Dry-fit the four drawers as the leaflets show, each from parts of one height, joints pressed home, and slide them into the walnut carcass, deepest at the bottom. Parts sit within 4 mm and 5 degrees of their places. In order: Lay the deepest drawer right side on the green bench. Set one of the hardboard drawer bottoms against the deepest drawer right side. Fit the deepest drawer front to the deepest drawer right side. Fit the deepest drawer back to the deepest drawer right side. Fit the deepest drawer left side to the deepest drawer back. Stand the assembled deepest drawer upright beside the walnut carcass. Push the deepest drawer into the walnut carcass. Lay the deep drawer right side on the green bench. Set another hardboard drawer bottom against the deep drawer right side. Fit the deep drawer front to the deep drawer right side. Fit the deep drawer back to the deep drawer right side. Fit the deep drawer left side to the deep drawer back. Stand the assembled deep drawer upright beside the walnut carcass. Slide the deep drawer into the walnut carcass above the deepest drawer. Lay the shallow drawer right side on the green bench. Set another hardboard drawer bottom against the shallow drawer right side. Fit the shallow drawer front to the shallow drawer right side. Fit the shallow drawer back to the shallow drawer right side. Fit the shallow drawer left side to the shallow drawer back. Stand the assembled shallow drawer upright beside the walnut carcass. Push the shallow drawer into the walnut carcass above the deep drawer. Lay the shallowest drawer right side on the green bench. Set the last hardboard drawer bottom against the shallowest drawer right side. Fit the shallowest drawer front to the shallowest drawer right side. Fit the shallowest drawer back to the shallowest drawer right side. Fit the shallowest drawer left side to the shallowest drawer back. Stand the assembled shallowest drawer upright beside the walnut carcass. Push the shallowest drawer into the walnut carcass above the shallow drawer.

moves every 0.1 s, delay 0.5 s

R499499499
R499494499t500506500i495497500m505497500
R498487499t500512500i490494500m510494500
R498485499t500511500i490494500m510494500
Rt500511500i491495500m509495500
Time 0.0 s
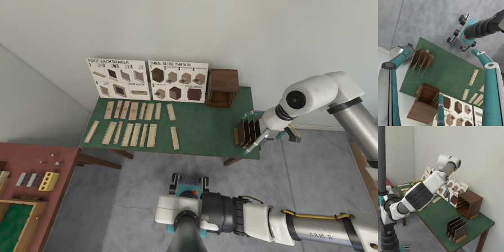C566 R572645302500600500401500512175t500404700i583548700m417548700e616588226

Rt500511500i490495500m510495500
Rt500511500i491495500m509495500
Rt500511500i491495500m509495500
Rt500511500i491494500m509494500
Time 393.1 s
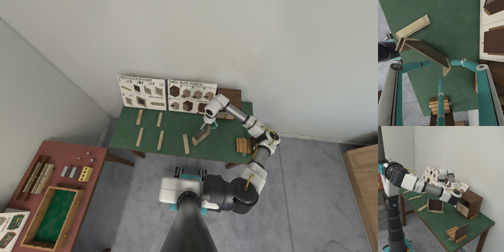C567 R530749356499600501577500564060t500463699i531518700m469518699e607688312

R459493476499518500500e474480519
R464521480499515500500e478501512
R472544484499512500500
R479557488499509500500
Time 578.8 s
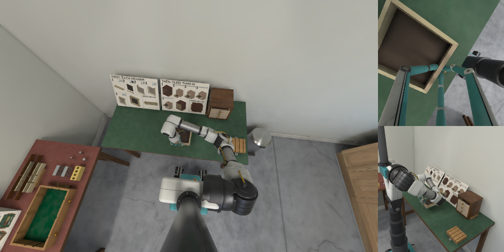C567 R481777331520598496488499401005t500486698i503504699m493504698e555716317

R560474509e562459498
R560475508499501501500e560470488
R560475509499501501500
R560474509499501502500
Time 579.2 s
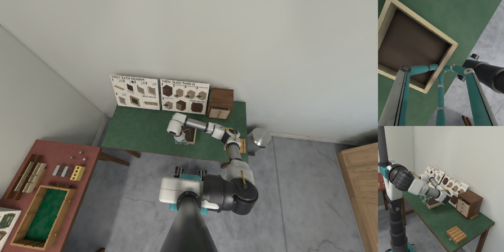C567 R496772333519598497488499401005t500486698i503504699m493503698e573702323

R560475509
R560475509500500501500
R560475509500500501500t500538482i464462469m540475474
R558475510500500501500
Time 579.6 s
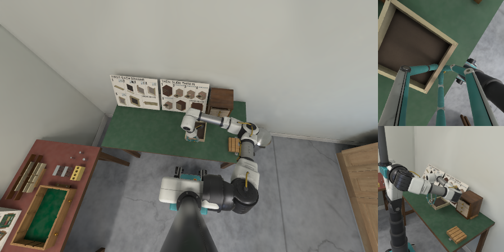C567 R516764336517599496487498401005t500486698i503504699m493503698e593690321

R553477512499501501500
R545481514
R531486518
R518492519
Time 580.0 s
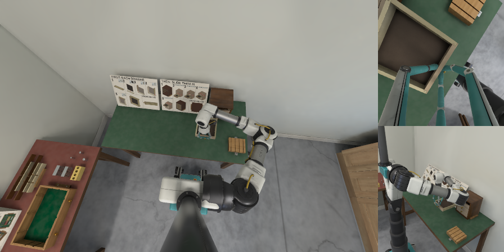C567 R536756340514599495487497401005t500486698i503504699m493503698e611682311

R507495514
Ri464462469m539476474
R499498502
hold
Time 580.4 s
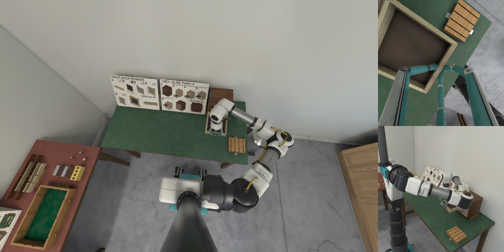C567 R553749344512599493486495401005t500485698i504503699m493503698e620677303

R498499499501500500500
Ri465461469m538476475
R499498500
R499498502501501500500
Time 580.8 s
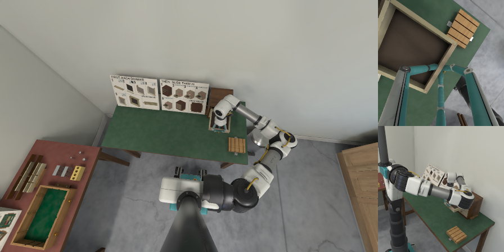C567 R557748349513599493486495401005t500485698i504503699m493503698e620676303

R499498504
R499499505
R499498506
R499498505501500500500
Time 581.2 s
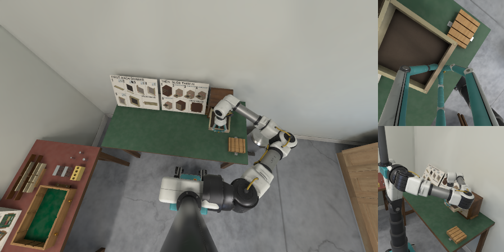C567 R556748349513599493486495401005t500485698i504503699m493503698e620676303

R499498505
R498498504
R497498503
R496498503
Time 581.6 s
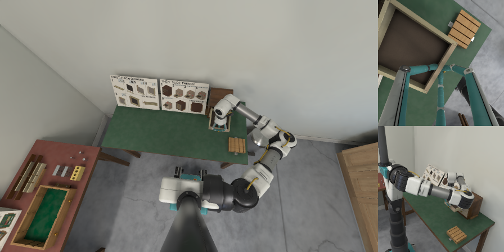C567 R557748351512599494485496401005t500485698i504503699m493503698e620676304

hold
R498499502501499500500i466461470m537476475
R499499501501498500500
R501498501501497500500
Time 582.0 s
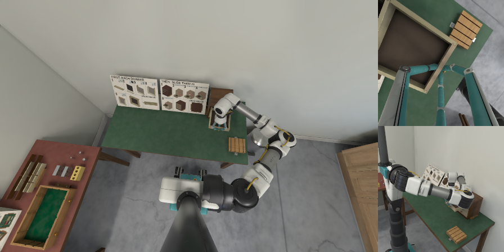C567 R556748353512599494485496401005t500485698i504503699m493503698e619676305

R502498501500496500500
R502498503
R501498504500497500500
R501498505
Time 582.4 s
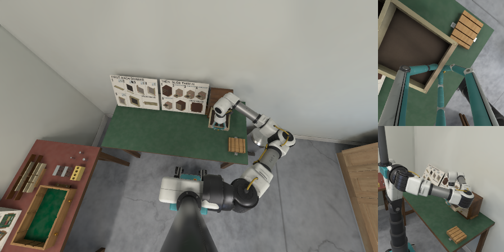C567 R556748354512599494486496401005t500485698i503503699m493503698e619676305

R501498505501498499500
R502498505
R502498506
R502498506501499500500
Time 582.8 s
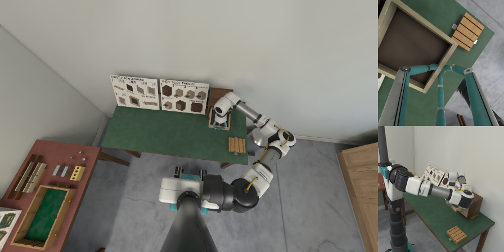C567 R557748355512599494489496401005t500485698i503503699m493502698e619676305

R502498506
R502498505
R502498505i466462470m537475475
hold
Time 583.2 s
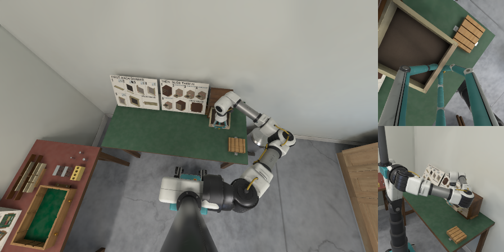C567 R558748357513599495490496401005t500485698i503503699m493502698e618675306

hold
R499498500
hold
hold
